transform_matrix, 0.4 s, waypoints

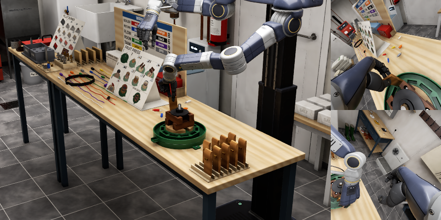R 500 -212 433, 0 0 -100, 86 50 0, 28, tips 15 17 125, 15 77 125, 6 44 74, -10 40 66, -21 39 60. L 412 -161 176, -9 3 -100, 33 94 -1, 7, tips 15 -36 124, 24 -58 126, 6 -58 125, -10 -43 56, -22 -42 51. Base. Camera 1618 1647 979, -50 -78 -37, -84 54 -1
right matrix: -0.504 0.864 -0.002 0.500 0.864 0.504 -0.002 -0.212 -0.001 -0.003 -1.000 0.433; gripper: 0.028; thumb: 0.015 0.017 0.125; index: 0.015 0.077 0.125; middle: 0.006 0.044 0.074; ring: -0.010 0.040 0.066; little: -0.021 0.039 0.060
left matrix: -0.939 0.330 -0.093 0.412 0.329 0.944 0.026 -0.161 0.096 -0.006 -0.995 0.176; gripper: 0.007; thumb: 0.015 -0.036 0.124; index: 0.024 -0.058 0.126; middle: 0.006 -0.058 0.125; ring: -0.010 -0.043 0.056; little: -0.022 -0.042 0.051
base: 0.000 0.000 0.000

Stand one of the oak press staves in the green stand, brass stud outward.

right matrix: -0.504 0.864 -0.001 0.500 0.864 0.504 -0.003 -0.212 -0.002 -0.003 -1.000 0.433; index: 0.014 0.076 0.125; middle: 0.006 0.043 0.075
left matrix: -0.946 0.305 -0.107 0.413 0.304 0.952 0.022 -0.161 0.109 -0.011 -0.994 0.174; gripper: 0.000; thumb: 0.017 -0.055 0.117; index: 0.021 -0.047 0.121; middle: 0.006 -0.048 0.121; ring: -0.010 -0.044 0.055; little: -0.021 -0.042 0.051
